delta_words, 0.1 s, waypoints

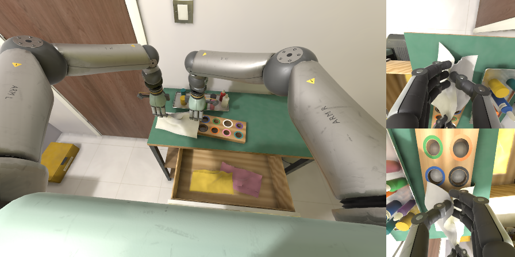R 20 592 474, 0 100 0, -13 0 -99, 1, tips 0 -7 143, 23 6 146, 0 12 147, -23 6 145. L -161 592 496, 1 100 -1, 13 1 99, 0, tips 0 7 143, 23 -7 146, 0 -11 147, -23 -6 145. Base. Head 5 56. Camera 1491, 0 83 56, 100 0 0

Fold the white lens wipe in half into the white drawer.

R up 41 near 6 cw 1 close 1t500504498i500501500m500495499r500500500 L up 41 near 8 tipnear 1 cw 1 open 1t500496499i500500500m500505499r500501499 B500499500 E497499
